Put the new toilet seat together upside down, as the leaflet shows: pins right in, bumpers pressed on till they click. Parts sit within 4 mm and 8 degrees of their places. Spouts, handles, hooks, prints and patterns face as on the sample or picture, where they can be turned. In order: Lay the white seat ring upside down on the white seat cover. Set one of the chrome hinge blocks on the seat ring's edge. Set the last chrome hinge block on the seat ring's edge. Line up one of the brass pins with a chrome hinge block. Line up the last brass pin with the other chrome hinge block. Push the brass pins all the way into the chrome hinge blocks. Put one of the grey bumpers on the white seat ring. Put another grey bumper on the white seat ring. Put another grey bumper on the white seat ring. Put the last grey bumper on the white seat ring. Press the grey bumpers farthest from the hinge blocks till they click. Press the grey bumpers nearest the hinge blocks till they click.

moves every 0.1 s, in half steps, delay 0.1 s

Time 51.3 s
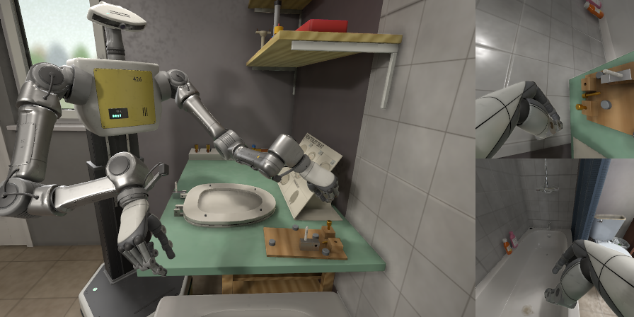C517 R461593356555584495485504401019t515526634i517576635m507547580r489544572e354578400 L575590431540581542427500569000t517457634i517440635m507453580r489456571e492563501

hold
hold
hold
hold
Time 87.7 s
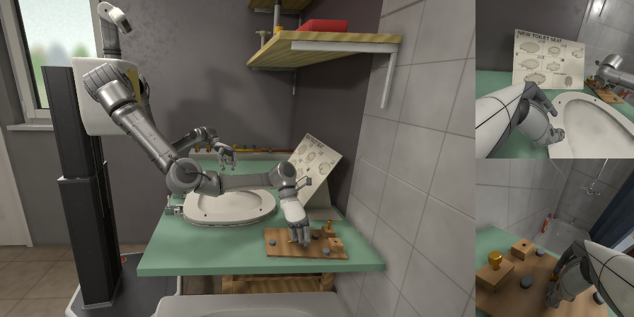C517 R557622415523597496498496400007t517534622i519568624m506547580r489543571e458571426 L492597523503571429400500495016t515472635i516427636m507453580r489457572e388596587

Rt501505500i500495500
Rt500502499i500498499
Rt500507497i501493496m500500498r500500498
Rt501512495i502488493m500500496r500500497
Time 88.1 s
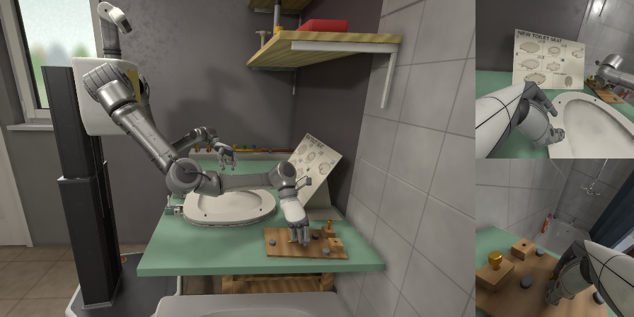C517 R557622415523597496498496400003t517537623i519565624m506547580r489543571e458571426 L492597523503571429400500495016t515472635i516427636m507453580r489457572e388596587

Rt501513495i502487493r500500497
Rt501513495m500500497r500500497
Rt501513496i502488495m500500497r500500497
Rt501512496m500500497r500500497
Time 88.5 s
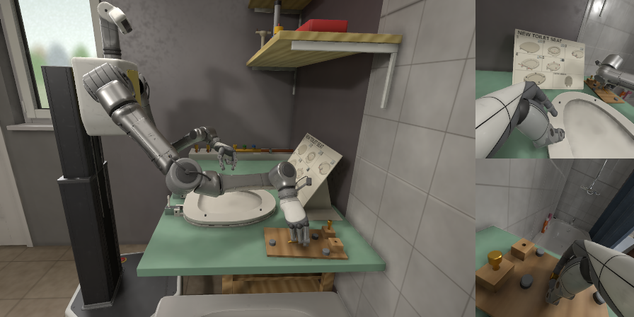C517 R557622415523597496498496400001t518539622i519564623m506547576r489543567e458571426 L492597523503571429400500495016t515472635i516427636m507453580r489457572e388596587

R498494501t501512496m500500497r500501497
R498490501t501512495m500500497r500501497
R498484501t501512495m500500497r500501497
R498480501t501512495m500500497r500501497
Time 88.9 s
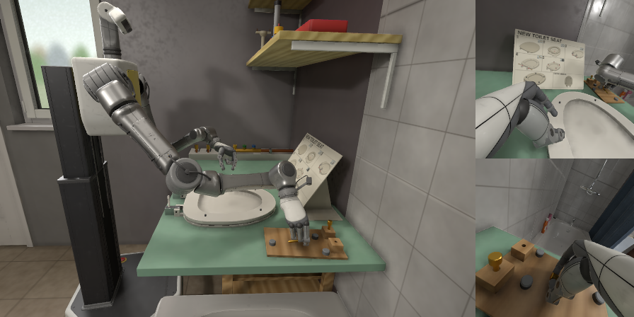C517 R557621415523597496498496400001t518539622i519564623m507547572r489544563e458571426 L492597523503571429400500495016t515472635i516427636m507453580r489457572e388596587

R496472502t500512496m500501497
R496466502t500512496r500501499
R498470501t500512496r500502499
R498478501t500512496
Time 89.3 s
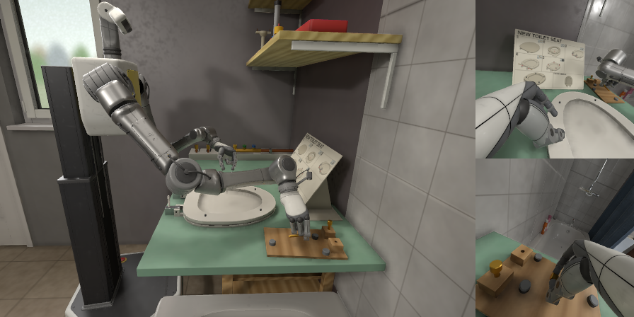C517 R557616415523597496498496400001t518539622i519564623m507548568r489546561e458571425 L492597523503571429400500495016t515472635i516427636m507453580r489457572e388596587

R498488501t500512496
Rt500512495
Rt500512495
Rt500512495
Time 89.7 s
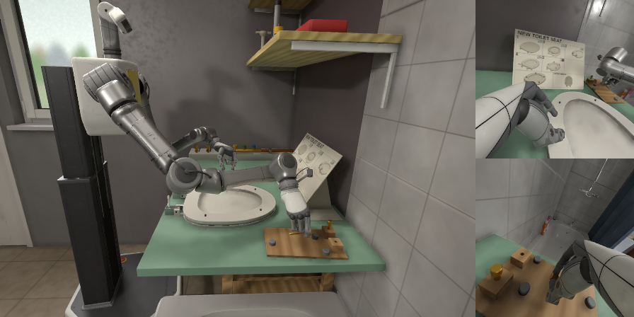C517 R557614415523597496498496400001t518539622i519564623m507548568r489547560e459570425 L492597523503571429400500495016t515472635i516427636m507453580r489457572e388596587

R496496502t500512496
R494490505498498501500t500512496
R488486511498494501500t500512496
R476478524499488503500t500512496e485506485
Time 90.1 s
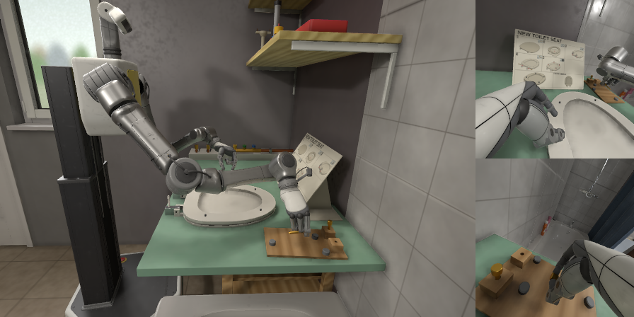C517 R556613415522597495499495400001t518539622i519564623m507548568r489547560e458570425 L492597523503571429400500495016t515472635i516427636m507453580r489457572e388596587

R466474538501482502500t500512495e476512481
R456474550499476503500t500512495e467520481
R447480559500470504500t500512495e463524481
R445484563500464504500t500512496
